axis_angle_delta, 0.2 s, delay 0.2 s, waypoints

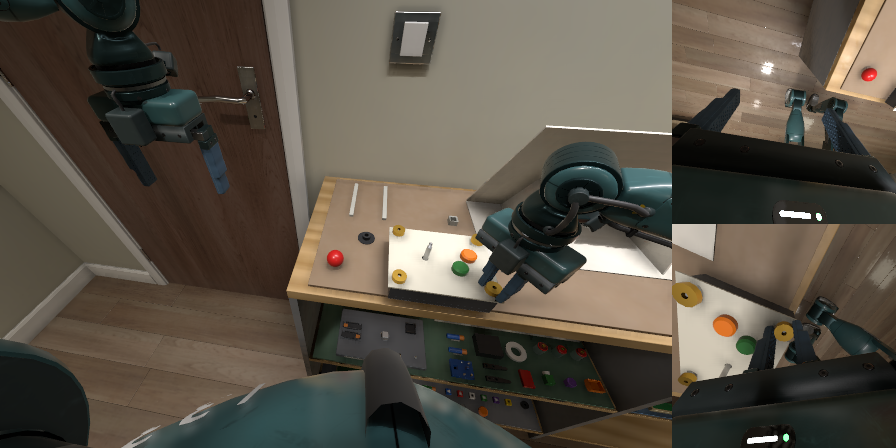R 383 -204 72, 0 0 -100, -80 -60 0, 24. L 394 288 217, 0 0 -100, 0 -100 0, 110. Base. Camera 110 13 438, 71 12 -69, 16 -99 0

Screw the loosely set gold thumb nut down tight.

right position: 0.0 0.0 0.1; rotation: 0.00 0.00 -1.00 26.5; gripper: 1.8
left position: 0.0 0.0 0.0
base: 0.0 0.0 0.0
